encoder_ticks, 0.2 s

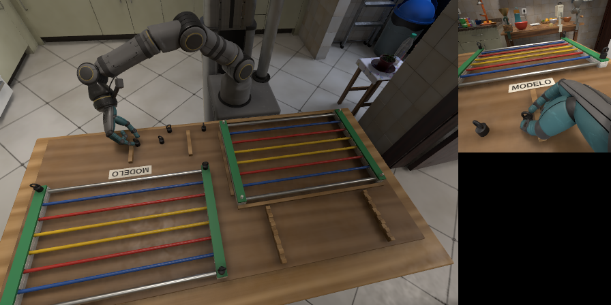R joints 66 42 -13 71 61 83 -45, 345 -394 36, 28 69 -67, 87 -48 -13, 8, tips 12 25 104, 13 53 105, 5 37 63. Torso joints 357. Base. Camera 831 -222 612, -55 16 -82, 19 98 6
2798,2523,1902,2857,2740,2992,1540,8,12,25,104,13,53,105,5,37,63,357,0,0,2048

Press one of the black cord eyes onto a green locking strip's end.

2797,2521,1903,2862,2740,2989,1537,8,12,25,105,12,54,106,5,36,63,357,0,0,2048
